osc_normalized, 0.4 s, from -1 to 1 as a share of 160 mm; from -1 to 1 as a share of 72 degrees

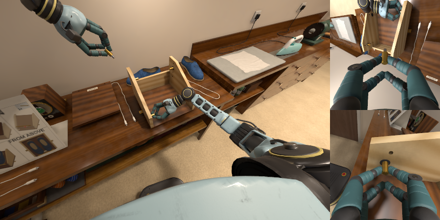R 488 -72 64, 4 84 -54, 92 17 34, 6, tips 18 -11 130, 19 12 130, -19 5 127, -19 -5 127. L 594 69 407, 29 -52 -80, -13 81 -57, 6, tips 18 11 130, 19 -12 130, -19 -5 128, -19 4 128. Base. Camera 125 -21 591, 58 -17 -80, -29 -96 0

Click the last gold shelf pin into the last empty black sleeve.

[0.000, 0.007, 0.004, 0.000, 0.000, 0.000, 0.88, -0.002, -0.218, 0.143, 0.000, 0.292, 0.240, 0.000, 0.236, 0.206, 0.000, -0.235, 0.205, -0.004, -0.267, -0.175, 0.023, -0.081, -0.151, 1.00, 0.000, 0.000, 0.000, 0.000, 0.000, 0.000, 0.000, 0.000, 0.000, 0.000, 0.000, 0.000, 0.000, -0.002, -0.001]
